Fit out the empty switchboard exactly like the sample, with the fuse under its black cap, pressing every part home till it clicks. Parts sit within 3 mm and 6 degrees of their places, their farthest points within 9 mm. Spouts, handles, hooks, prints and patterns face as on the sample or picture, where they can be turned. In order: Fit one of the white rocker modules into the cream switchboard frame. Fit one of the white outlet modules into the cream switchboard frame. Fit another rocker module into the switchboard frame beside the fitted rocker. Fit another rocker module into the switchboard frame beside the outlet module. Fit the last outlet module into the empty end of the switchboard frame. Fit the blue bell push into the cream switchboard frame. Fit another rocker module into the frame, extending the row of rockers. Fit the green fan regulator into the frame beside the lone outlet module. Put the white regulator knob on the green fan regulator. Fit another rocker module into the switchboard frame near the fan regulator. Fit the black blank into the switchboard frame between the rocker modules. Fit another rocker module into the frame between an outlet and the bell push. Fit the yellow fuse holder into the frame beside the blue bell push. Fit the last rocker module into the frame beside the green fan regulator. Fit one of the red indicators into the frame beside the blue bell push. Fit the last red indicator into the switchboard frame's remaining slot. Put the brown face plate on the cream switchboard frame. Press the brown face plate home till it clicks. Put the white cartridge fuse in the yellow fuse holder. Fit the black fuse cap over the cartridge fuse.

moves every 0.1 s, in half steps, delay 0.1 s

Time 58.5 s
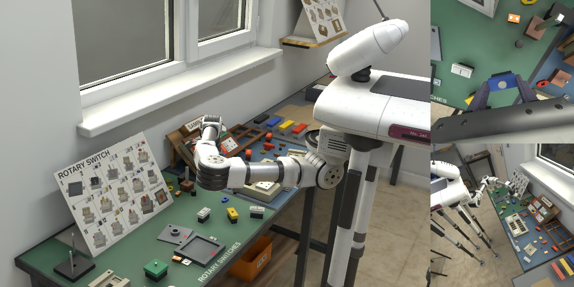C524 R500712640499600500494500600054e499655548

R590474549499464498500
R594490551500462500500
R594498551502462499500e490490573
R594500551502462499500
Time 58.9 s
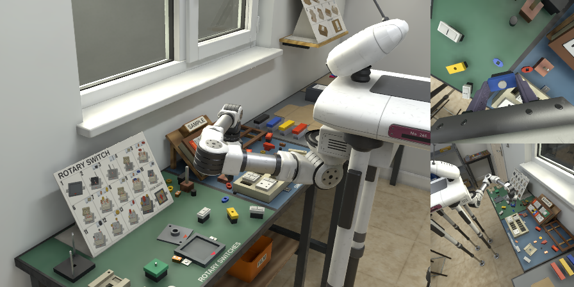C524 R517707649499600499471500596054e497649560

R594500551502462499500
R595500550500462500500
R595500550500462500500
R594502551502464499500
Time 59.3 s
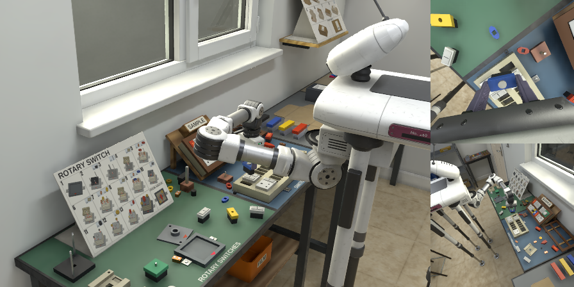C524 R540707661500600500443500582054e497645578

R591504550502464499500
R586506546502466499500
R572512538500470500500
R556518532500476500500
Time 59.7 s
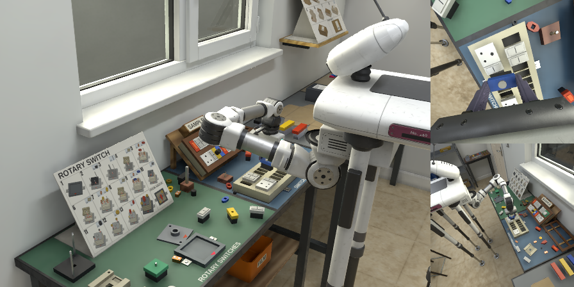C524 R559708670500600500425500566054e501642598

R541528522502484499500
R530534515502488499500
R517532509
R505524504
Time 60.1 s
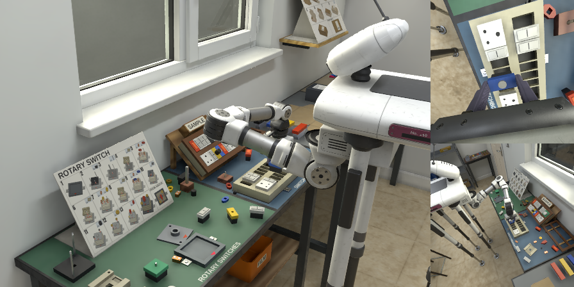C524 R567714675500600500417500556054e504643609

R500514500
hold
hold
hold
R500506500
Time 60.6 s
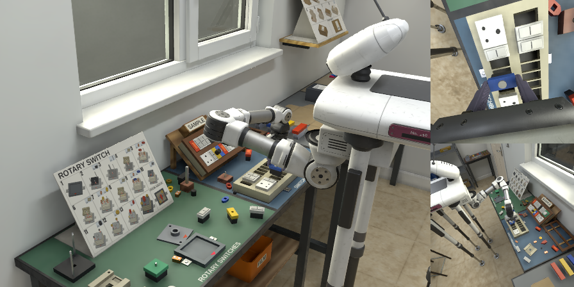C524 R567717675500600500417500556054e504645610

R500512500
R500516500
R500518500
R500520500
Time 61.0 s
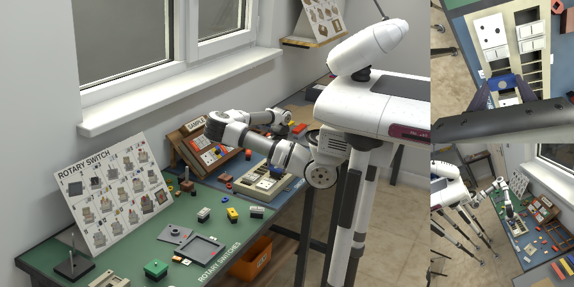C524 R567719675500600500417500556054e504646610

R500520500
R500520500
R500522500
R500522500
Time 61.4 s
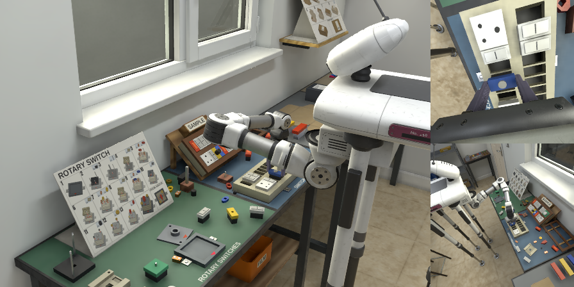C524 R567723675500600500417500556054e504648611

R500526500
R500530500
R500530500
R500538500
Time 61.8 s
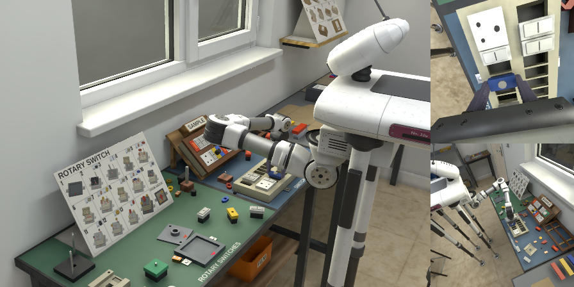C524 R567725675500600501417499556054e504649612

R498544501
R498540501
hold
hold
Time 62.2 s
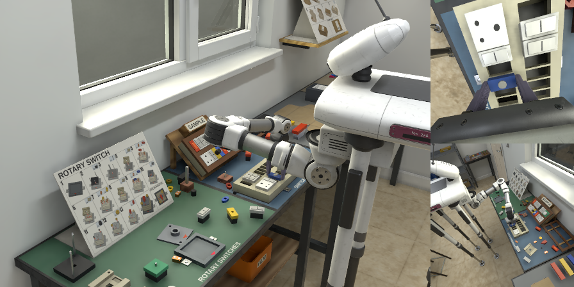C524 R567727675500600501417500556054e504650612

R500516500
R500504500499500498510
R500502500499500498509
hold
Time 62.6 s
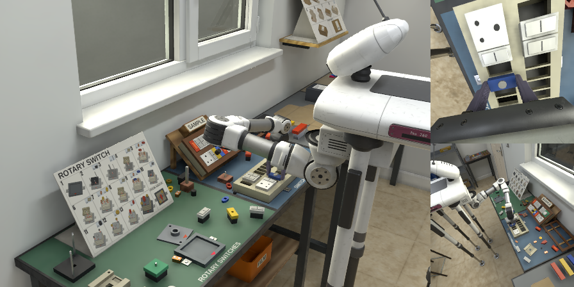C524 R567727675500600501417500556054e504650612

hold
hold
hold
R500498500
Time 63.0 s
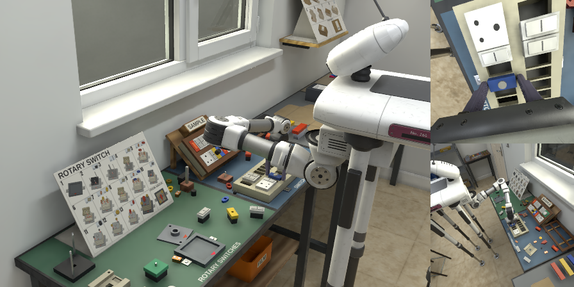C524 R567728675500600500417500556063e504650612

R500490500
R498478501
R492458495500504500500
R485442486500508500500e491480470
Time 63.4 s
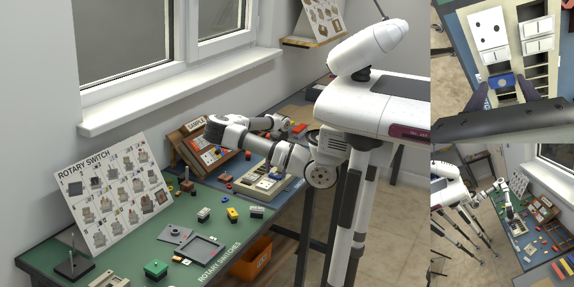C524 R567725675501600500417500556063e504649611

R467442468500520500500
R449454454498530501500
R439470445498536501500
R437484445500538500500
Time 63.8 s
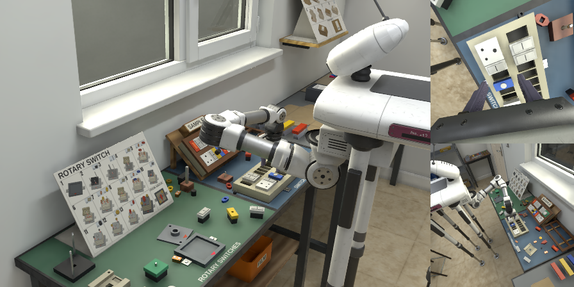C524 R558713668500600500428500569063e501644601

R437494445499540498500
R437500442497540499500
R437502442498538501500
R437502445500538500500
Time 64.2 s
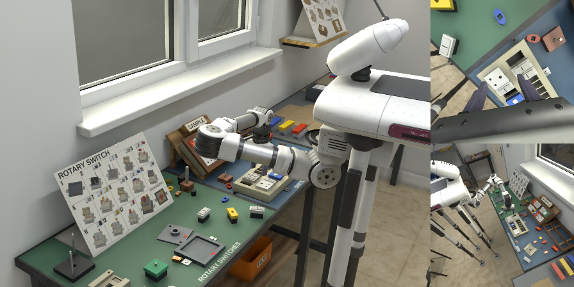C524 R545712656500600500451501587063e497646581

R437500445500538500500
R438500444500538500500
R437500442498538501500
R436500443498538501500
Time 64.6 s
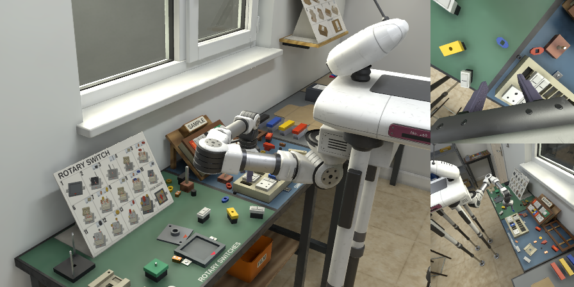C524 R532712644500600500476500597063e497648562

R437500445500538500500
R437500445500540500500
R437500445500540500500
R438502444500538500500
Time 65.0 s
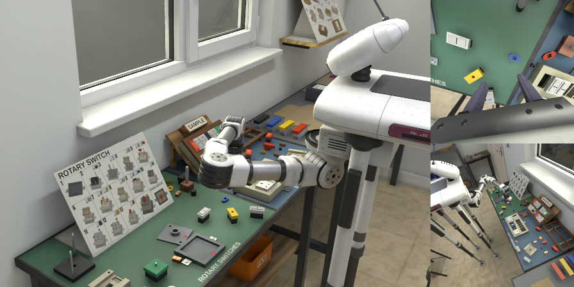C524 R518712632500600500505500600063e501651544

R438502444500538500500
R438502444498538501500
R440506447498536501500
R445512451500534500500
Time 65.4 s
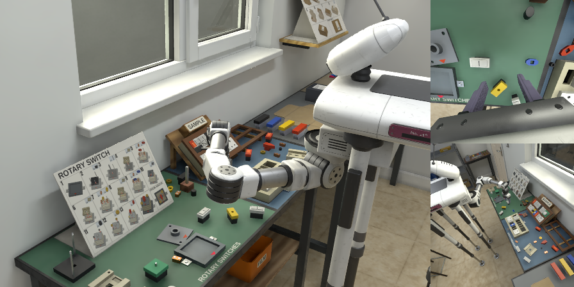C524 R505712621500600500532500595063e507654531

R455518460500528500500
R464522468500522500500
R472532477498518501500
R480540482498512501500
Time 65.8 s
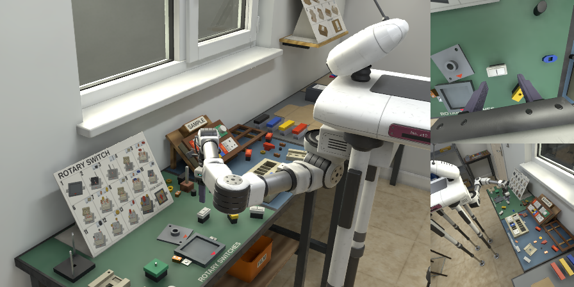C524 R495716613500600500549499587063e511658523

R489536490500506500500
R496528498
R500514500
hold
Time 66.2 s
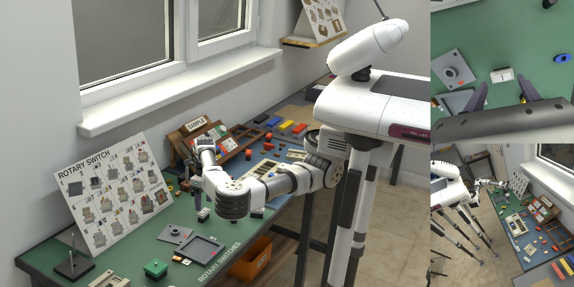C524 R493723611501600500553500585063e512661522

R500500500
hold
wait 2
R500508500501500502500
R500518500501502502500
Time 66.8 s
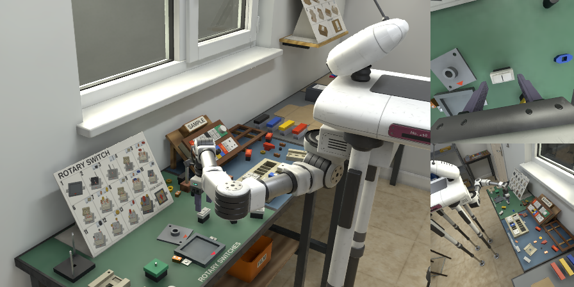C524 R493723611500600500553500585063e512662522

R500526500e498520501
R500530500
R500528500
R498520501
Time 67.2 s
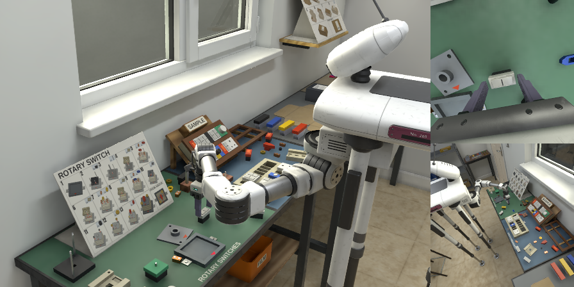C524 R493729611500600501554500584063e512665522

R500512500
R500504500
hold
R500498500500500500460
R500500500500500500460
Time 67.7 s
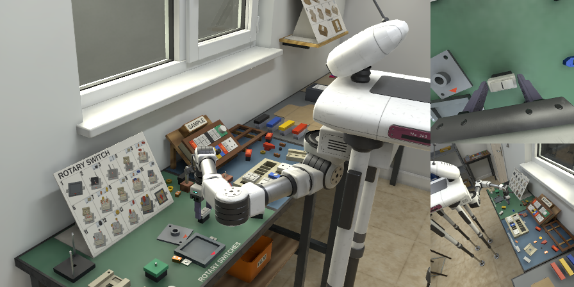C524 R493731611500600501554500584063e512666522

R500500500500500500460
hold
hold
R500500500500500500490
R500498500500500500490
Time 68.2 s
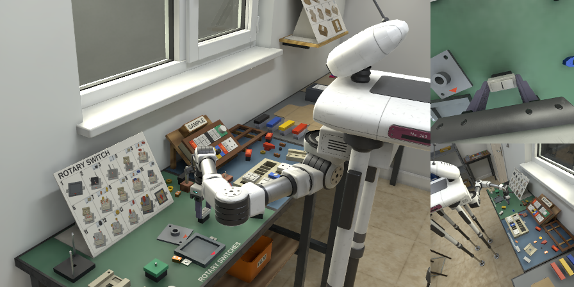C524 R493731611500600501554500584054e512666522

R500490500500500500490
R500476500
R501454502
R505432504500496500500
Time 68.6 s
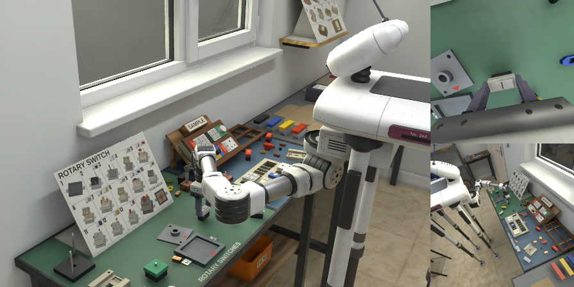C524 R493728611500600501554500584054e512665522

R516416519500488500500
R529412536500478500500
R538430552500468500500
R545456559500462500500
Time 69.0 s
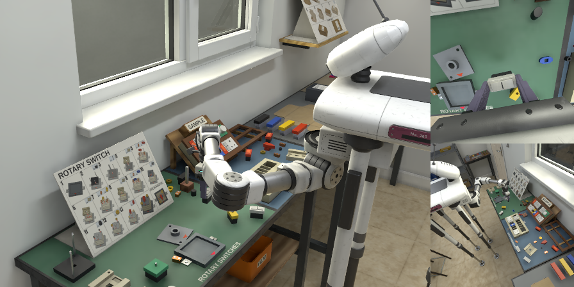C524 R496712615499600501546500589054e511656525

R547478563500462500500
R547490563500462500500e469486558
R547496563500460500500
R547500563500460500500
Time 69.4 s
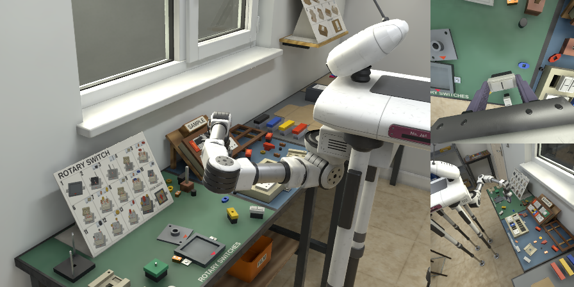C524 R508706629499600500517500599054e505650537

R549502562502460499500
R549500562502460499500
R547500563500460500500
R547500563500460500500
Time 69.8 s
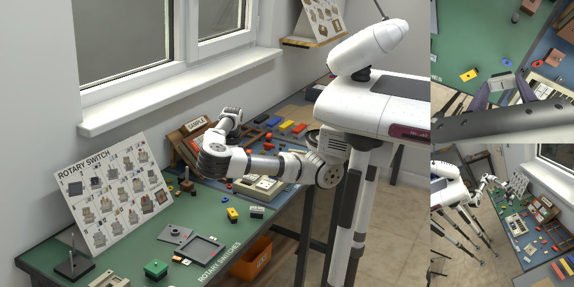C524 R518706642499600500487500599054e500647551

R549500562502460499500
R549500562502460499500
R547500563502460499500
R547500563500460500500
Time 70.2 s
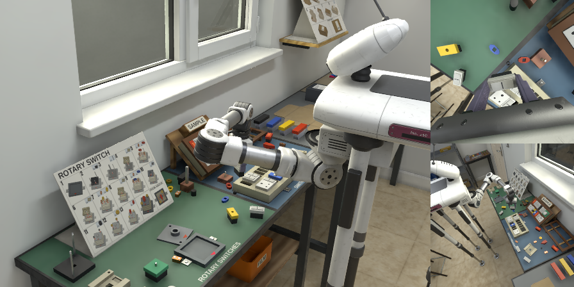C524 R528706655500600500459500591054e497643568

R547500563500460500500
R549502562500460500500
R545504559503462501500
R542508554503466501500
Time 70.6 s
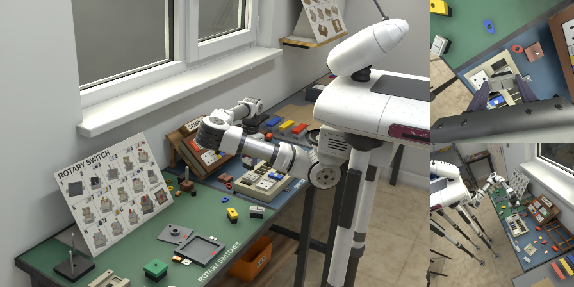C524 R539707668500600499435501576054e498640585

R535514547500470500500
R530518538500476500500
R523528531502482499500
R518534522502486499500
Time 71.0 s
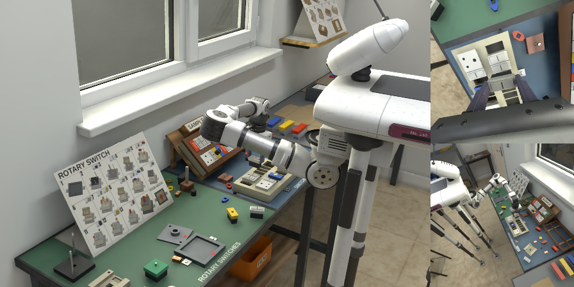C524 R546710678500600500421500561054e501640598

R510534513500490500500
R503528505
R500516500
hold
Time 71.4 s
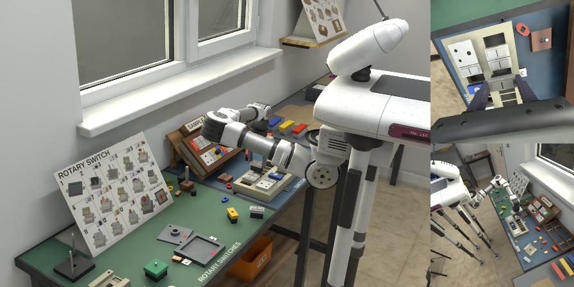C524 R548716680500600500417500556054e502643603

hold
hold
R500504500503502501500
R500512500
R500518500
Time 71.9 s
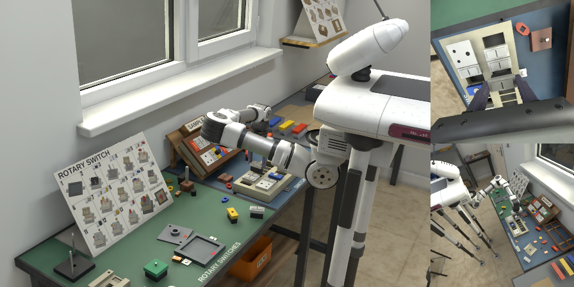C524 R548717680500600501418499557054e501643602

R500520500
R500520500
R500520500
R500520500
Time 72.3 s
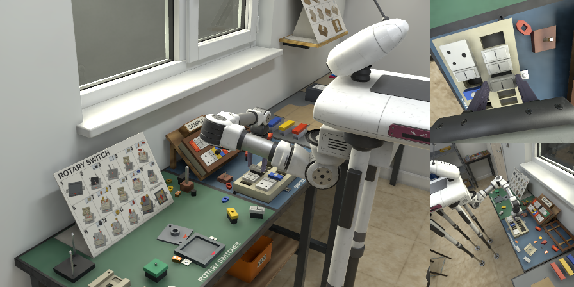C524 R547721680500600501418499557054e501645603

R500522500
R500522500
R500524500
R500524500
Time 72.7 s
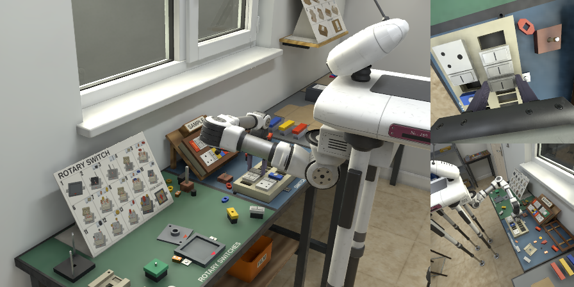C524 R547726680500600501418499557054e501647603

R500528500
R501534502
R501532502
R500532500
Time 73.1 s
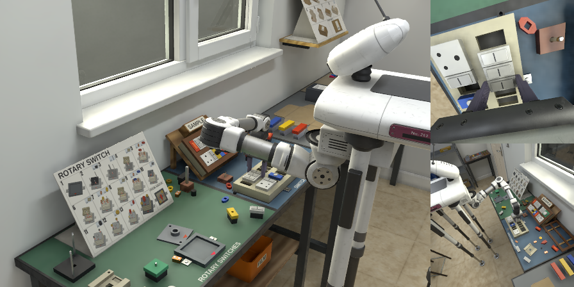C524 R547727680500600501418500557054e501648604

hold
R500532500
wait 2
R500516500
R500504500502500499510
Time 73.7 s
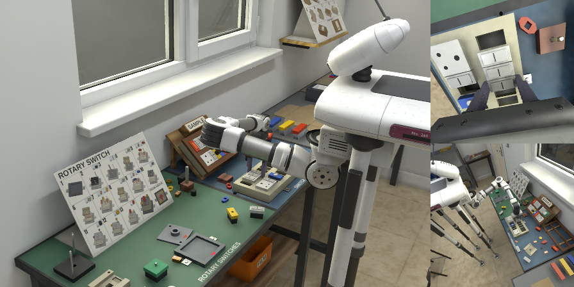C524 R547728680500600501418500557054e501649604

R501500502502500499509
hold
hold
hold
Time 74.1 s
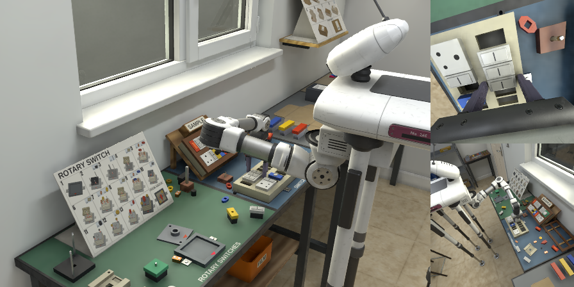C524 R548728680500600501418500557064e501648604

R499490498
R499478498
R496458493500498500500
R491442485498494501500
